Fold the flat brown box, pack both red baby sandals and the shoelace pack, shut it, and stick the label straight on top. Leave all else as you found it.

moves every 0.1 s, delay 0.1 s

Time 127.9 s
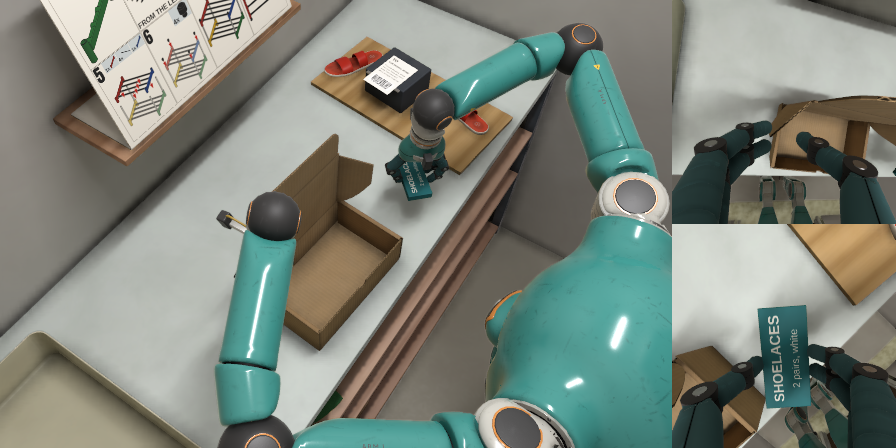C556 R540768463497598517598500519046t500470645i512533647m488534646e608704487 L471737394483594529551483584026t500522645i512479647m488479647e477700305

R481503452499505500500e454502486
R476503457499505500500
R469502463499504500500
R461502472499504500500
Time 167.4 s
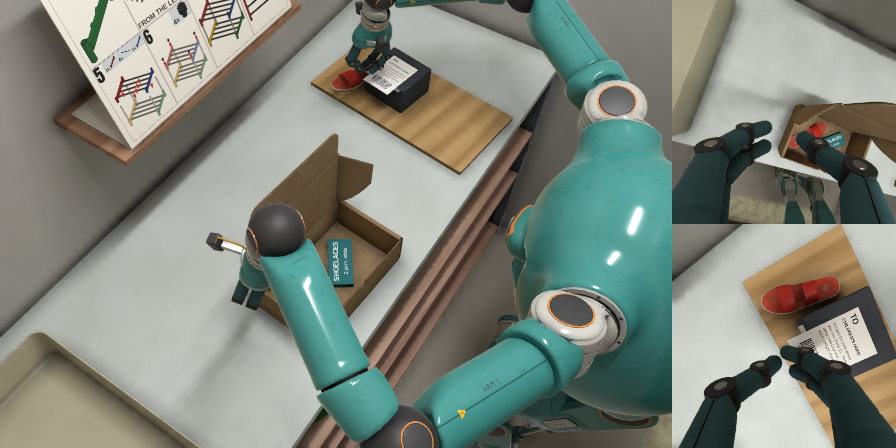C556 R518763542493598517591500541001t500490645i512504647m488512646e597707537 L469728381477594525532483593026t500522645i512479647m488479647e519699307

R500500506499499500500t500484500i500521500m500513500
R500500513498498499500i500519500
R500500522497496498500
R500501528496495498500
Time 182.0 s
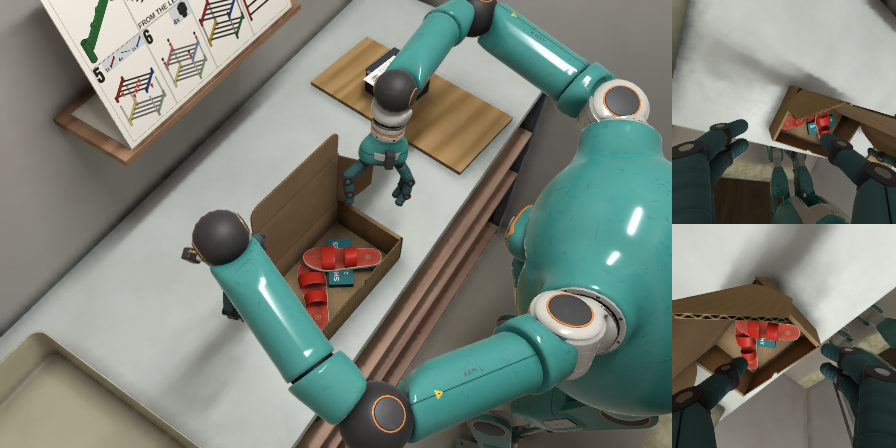C556 R520752442488597477597516519080t500451645i512548647m488548647e566704515 L467734383509596527523472593080t500549646i512452647m488452647e513703316

R509480535487489507500 L495513503501499482500
R505483537488490507500 L495513504501499482500
R495486535490491506500 L491511508501499484500
R486490530493493505500 L488509513500500487500
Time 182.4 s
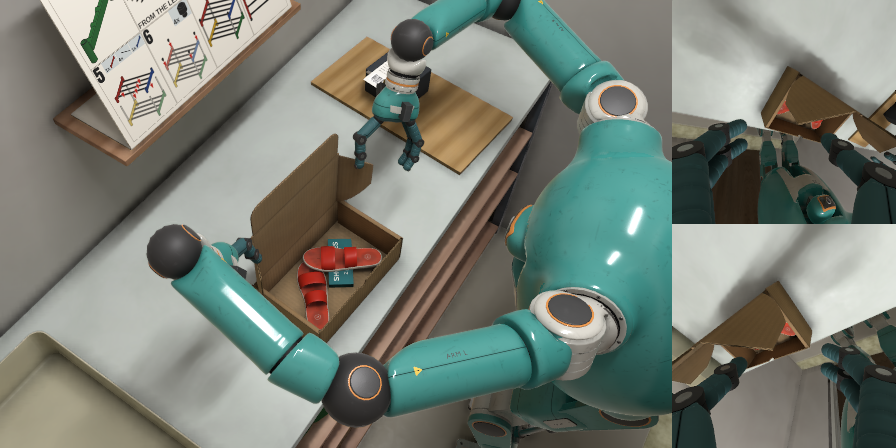C556 R523744457483589458591531529081t500451645i512549647m488549647e585707531 L465739384534590529513465593081t500550646i512452647m488452647e507707327

R482495520496495503500 L488505516500500493500
R481499511 L488502517500500498500
R481500506 L488500517e497492536
R481500505501500500500 L490502518500501499500e500488545
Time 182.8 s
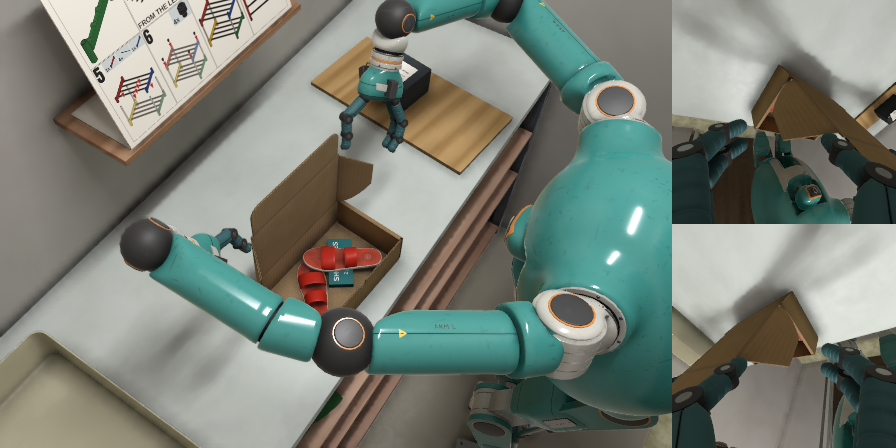C556 R515742465483586452587536532081t500451645i512549647m488549647e587710532 L460741392542586529510464593081t500550646i512452647m488452647e503708344

R480500502 L493500520500501500500e503489541
R478500493 L499498525500500502500e502494522
R479500486500499500500 L505499524
R485499485 L508500517
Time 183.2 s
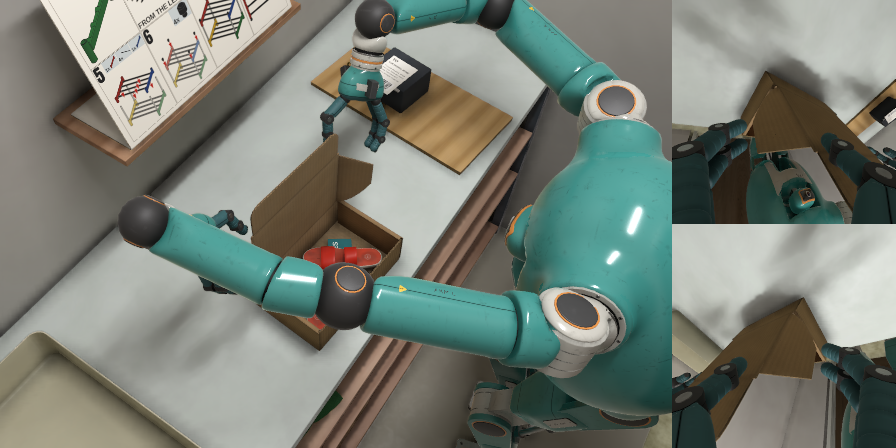C556 R506742464483586452587536533081t500451645i512549647m488549647e580710528 L459741401542586528511464593081t500550646i512452647m488452647e503704360

R492501491 L507501510500500500500
R497500497
hold
hold
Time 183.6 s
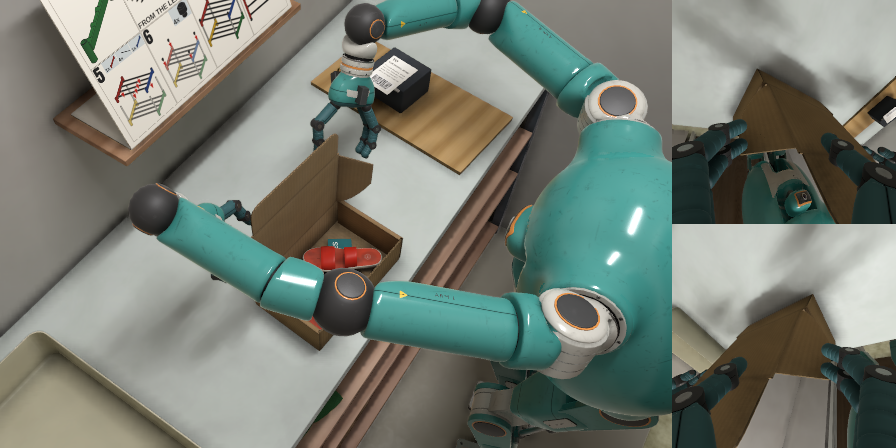C556 R503742461483586452587536534081t500451645i512549647m488549647e575710525 L461741405542586528511464593081t500550646i512452647m488452647e503704357

hold
hold
R499500495 L503500504
R497500489500501500500 L507500507
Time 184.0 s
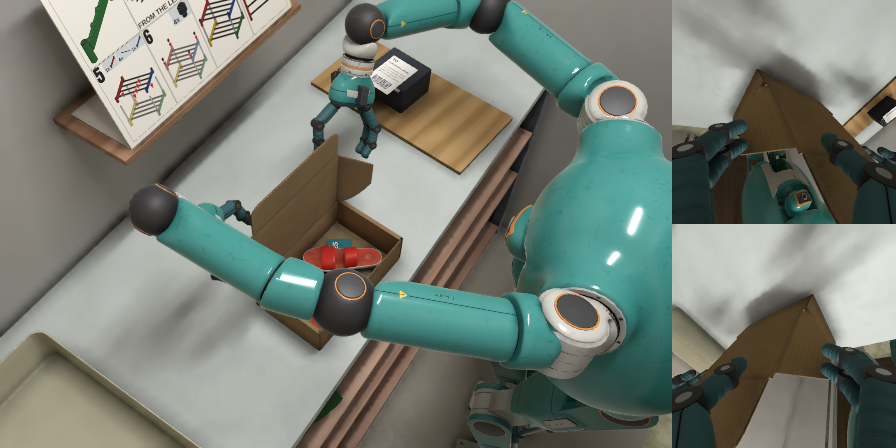C556 R503742460483586452587536534081t500451645i512549647m488549647e575710525 L461741405542586528511464593081t500550646i512452647m488452647e503704357

R496500484498504500500 L512500508500497498500
R497501480496506500500 L516501507501495497500
R501502478498504502500 L519502505502496498500
R504503478501501504500m500499500 L521503502504499501500
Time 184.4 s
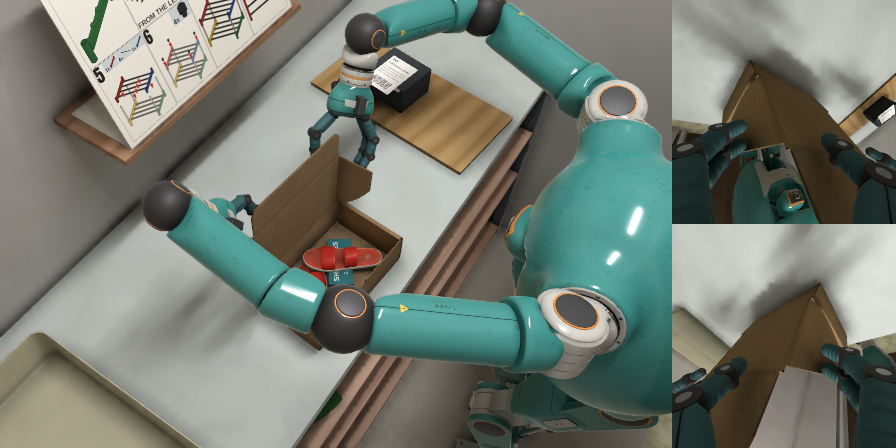C556 R502742453480585451589537527082t500451645i512549647m488550647e573710523 L467741408543585531506463593082t500550646i512452647m488450647e503704351

R507505480502498506500 L521505498506502504500
R510508482504497508500 L519508495507503506500
R512512485505497508500m500498500 L518511493507503507500
R512513486506497508500 L516513491506503508500m500502500
